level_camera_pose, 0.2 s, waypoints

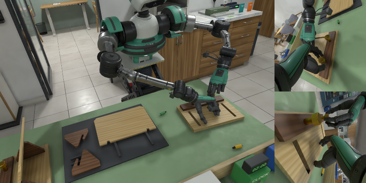R 301 630 688, 37 81 -45, 82 -6 57, 67, tips 13 7 124, 23 89 125, 7 89 125, -10 41 65, -21 39 59. L 352 592 827, 0 100 1, 57 -1 82, 30, tips 15 -25 124, 24 -69 126, 6 -69 125, -10 -40 66, -21 -40 59. Base. Camera 665, -4 55 83, 100 8 0
R575657422537581455582494557067t500500500i500500500m500500500r500500500l500500500 L588648457500600501557499582030t500500500i500500500m500500500r500500500l500500500 B500500500

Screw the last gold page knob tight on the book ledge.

R575659422537582456582494558068t502500501i501500500r500500499 L588648457500600501522499598030t499500500m500501500r500501500l500500501
